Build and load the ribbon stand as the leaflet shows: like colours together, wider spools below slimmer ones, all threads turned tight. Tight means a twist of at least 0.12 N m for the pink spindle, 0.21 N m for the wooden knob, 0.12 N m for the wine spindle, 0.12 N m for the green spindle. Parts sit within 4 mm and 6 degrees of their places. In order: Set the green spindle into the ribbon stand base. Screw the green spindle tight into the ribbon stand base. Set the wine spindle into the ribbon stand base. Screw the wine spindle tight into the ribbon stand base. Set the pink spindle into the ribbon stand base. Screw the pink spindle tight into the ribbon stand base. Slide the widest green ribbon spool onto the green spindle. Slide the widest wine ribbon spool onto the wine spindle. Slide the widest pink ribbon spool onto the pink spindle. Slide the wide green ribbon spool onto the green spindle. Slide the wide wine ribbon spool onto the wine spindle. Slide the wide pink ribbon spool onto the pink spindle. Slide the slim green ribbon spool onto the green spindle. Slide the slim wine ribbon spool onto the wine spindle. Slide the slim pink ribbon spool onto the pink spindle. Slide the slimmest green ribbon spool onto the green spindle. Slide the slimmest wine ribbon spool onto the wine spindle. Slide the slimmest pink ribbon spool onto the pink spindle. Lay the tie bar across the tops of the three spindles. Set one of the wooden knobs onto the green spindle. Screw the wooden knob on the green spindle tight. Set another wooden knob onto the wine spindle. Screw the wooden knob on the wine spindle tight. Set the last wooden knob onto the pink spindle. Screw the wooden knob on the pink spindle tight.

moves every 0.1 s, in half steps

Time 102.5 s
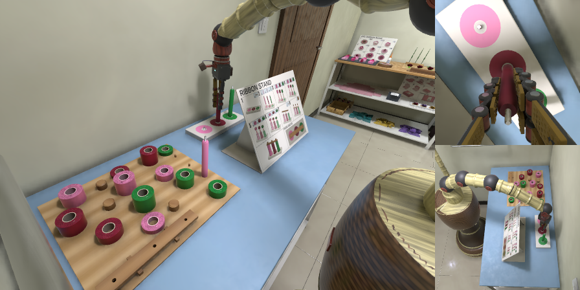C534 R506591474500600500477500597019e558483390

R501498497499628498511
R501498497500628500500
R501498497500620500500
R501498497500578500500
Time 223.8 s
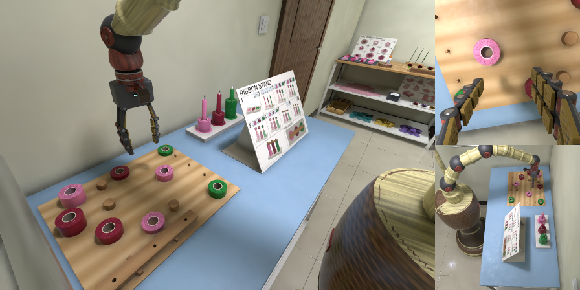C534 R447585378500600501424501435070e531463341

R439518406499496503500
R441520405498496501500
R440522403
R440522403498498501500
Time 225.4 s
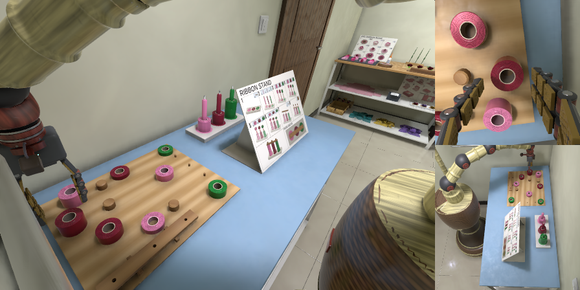C534 R416597332500600500426500432070e512484318

R503522501500502500500
R504540503
R501546502500502500500
R501542502
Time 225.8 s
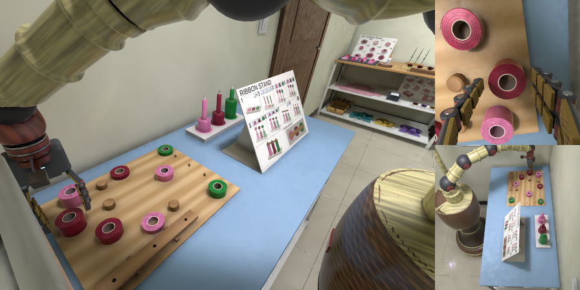C534 R416606332501600500425501433070e510489318

R503528501500502500478
R503512501
R504506500
hold
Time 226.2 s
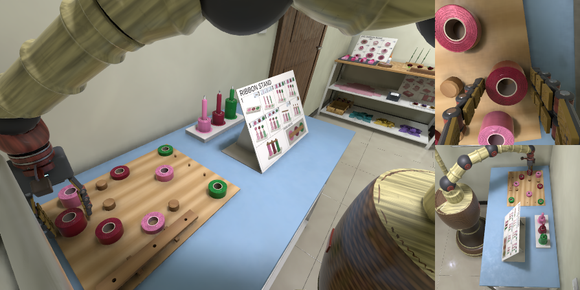C534 R415610332501600500425501434063e509492318

hold
hold
hold
hold
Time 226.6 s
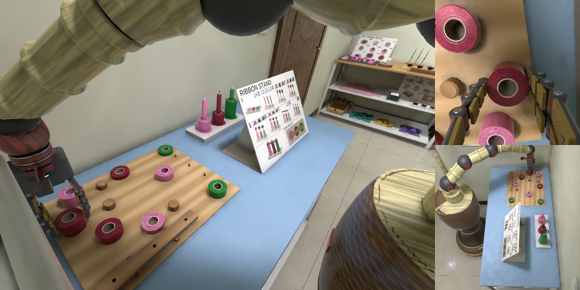C534 R416610332501600500425501434056e509493318

hold
R503496501501500502490
R503492501
R503476501
R504454503
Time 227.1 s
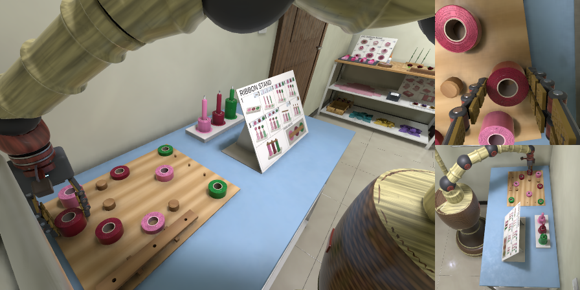C534 R416609332500600501425500434056e509491318

R509424513
R522406527
R534406550
R546420568
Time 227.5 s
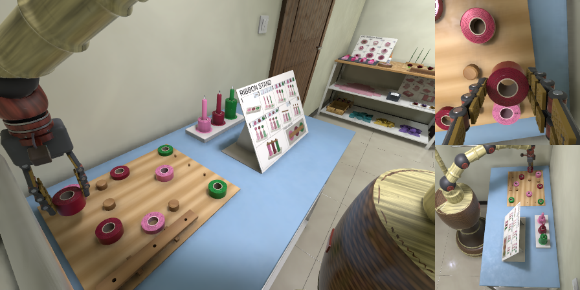C534 R419592337499600501425500434056e515479320

R557440583499500498500
R558450589
R560460593499500498500
R560462593
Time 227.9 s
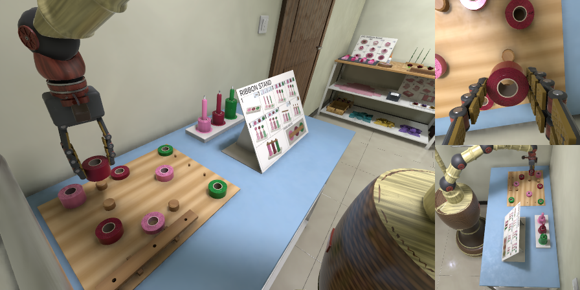C534 R430582355499600500425499434056e523468329

R563468593
R564472595
R564474595
R564476595
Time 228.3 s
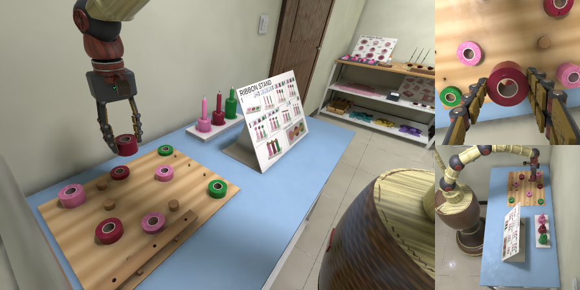C534 R442577374499600500425499434056e531462337

R564474595
R564476595
R561474594
R563474593
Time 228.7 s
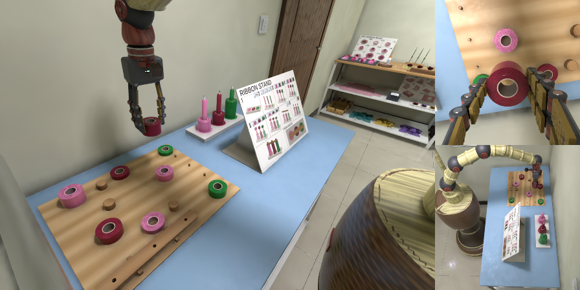C534 R455573394500600500425499434056e538458346

R564476595
R564474595
R562476596
R562474596
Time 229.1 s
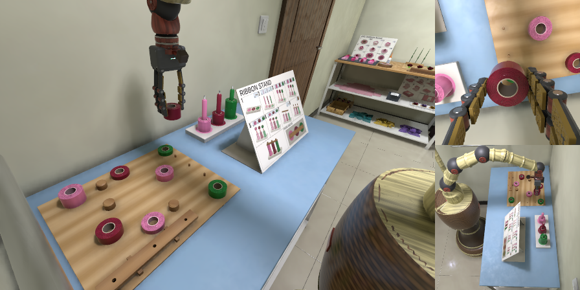C534 R467568413500600500425499434056e545457355

R564476595
R563476593
R563476593
R561474594
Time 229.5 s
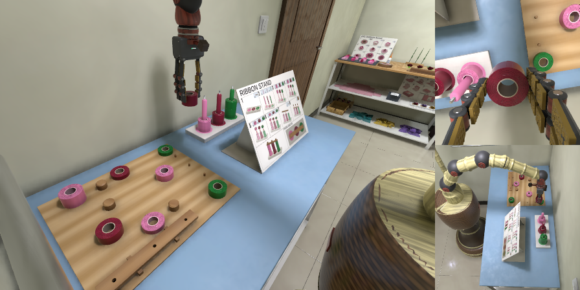C534 R480564433500600500425500434056e551457364

R563476593
R563478593
R563476593
R560476593
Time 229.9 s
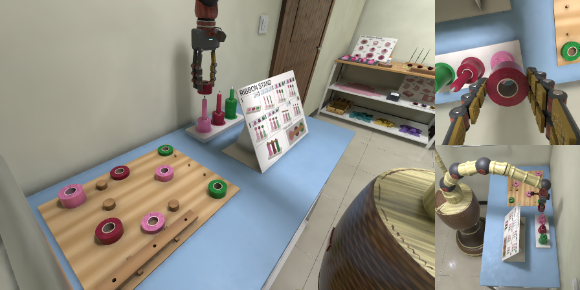C534 R492560452500600499425499434056e556461373

R558480589
R555488584
R546504568
R534516550
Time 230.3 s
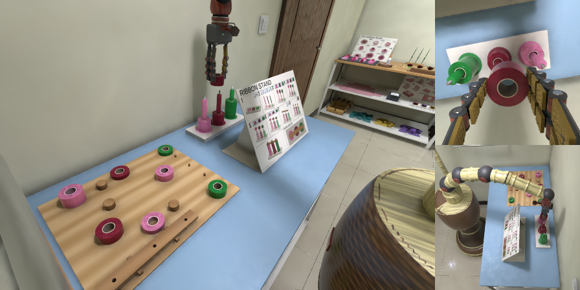C534 R504558470500600499425499434056e560468383

R521522525
R507516508
R503508496
hold
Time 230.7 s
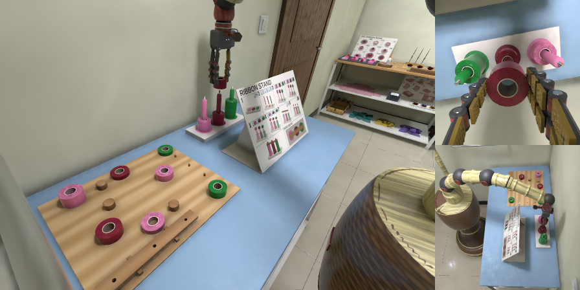C534 R506563474500600500425500434056e561471386

hold
hold
hold
hold
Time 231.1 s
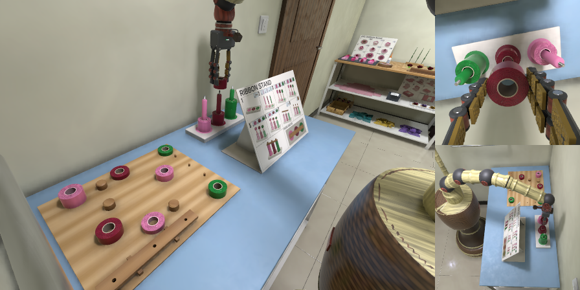C534 R506563474500600500425500434056e561471386

R501496497
hold
R501496497
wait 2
R500508496
R500522496
